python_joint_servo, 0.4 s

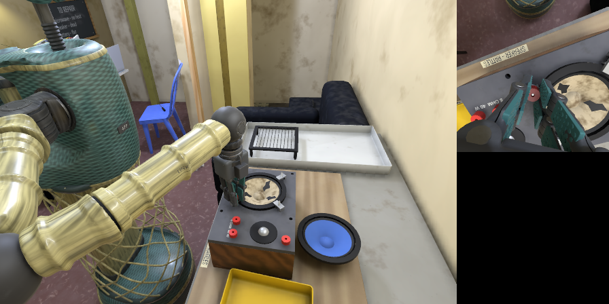R joints 86 47 96 115 -91 -94 -80, 663 -150 1033, 0 0 -100, 53 85 -1, 15. Torso joints 702. Base. Camera 854 -664 1551, -30 78 -56, 95 31 -8
arm.servo_j([1.509, 0.825, 1.676, 2.012, -1.583, -1.648, -1.398])
arm.gripper.move(0.015)
torso.move(0.702)
base.move(0.000, 0.000, 0.000)

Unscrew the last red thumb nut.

arm.servo_j([1.507, 0.824, 1.683, 2.006, -1.573, -1.656, -2.222])
arm.gripper.move(0.000)
torso.move(0.700)
